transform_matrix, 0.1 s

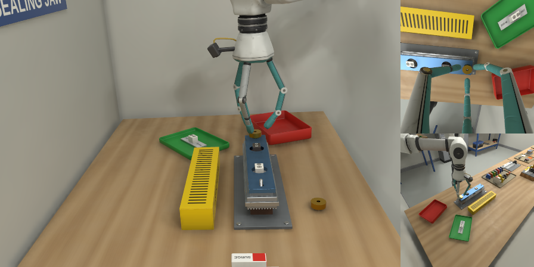R 514 -313 97, 0 0 -100, -38 -93 0, 37, tips 0 -24 199, 21 12 199, -22 13 199. Base. Camera 508 583 429, 13 -92 -36, -99 -12 -7
matrix: 0.926 -0.379 -0.002 0.514 -0.379 -0.926 0.003 -0.313 -0.003 -0.002 -1.000 0.097; gripper: 0.037; thumb: 0.000 -0.024 0.199; index: 0.021 0.012 0.199; middle: -0.022 0.013 0.199
base: 0.000 0.000 0.000

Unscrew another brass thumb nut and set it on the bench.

matrix: 0.927 -0.375 -0.002 0.514 -0.375 -0.927 0.004 -0.313 -0.004 -0.003 -1.000 0.081; index: 0.022 0.012 0.199
